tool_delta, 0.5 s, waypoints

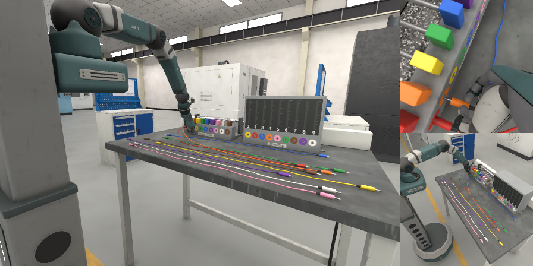R -80 218 1196, -26 65 71, 55 71 -45, 1, tips 18 34 107, 19 56 108, 7 45 62. Base. Camera 260, 0 20 98, 100 0 0

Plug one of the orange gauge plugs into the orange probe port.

R503499501500500501499t501506497i501495498m500500500 B500500500
